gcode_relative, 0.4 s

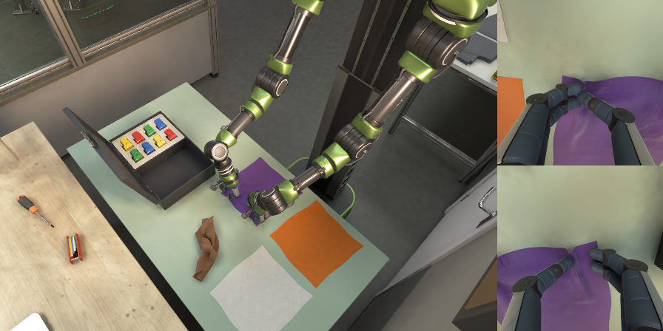R 596 -84 866, 0 0 -100, 0 -100 0, 22, tips 0 -19 143, 12 20 145, -12 21 145. L 585 73 866, 0 2 -100, 1 -100 -2, 0, tips 0 5 143, 12 -6 145, -12 -6 145. Base. Camera 1015 444 2084, -39 -39 -83, -74 67 3

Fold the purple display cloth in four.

T1 G91 G1 X0.4 Y3.6 Z-0.1 A0.0 B0.0 C0.0 S7.5
T1 M100 (thumb) 0.0 4.2 -0.1
T1 M100 (index) 0.0 -4.5 -0.1
T1 M100 (middle) 0.0 -5.0 -0.1
T2 G91 G1 X0.0 Y0.0 Z0.0 A0.0 B0.0 C0.0 S0.3
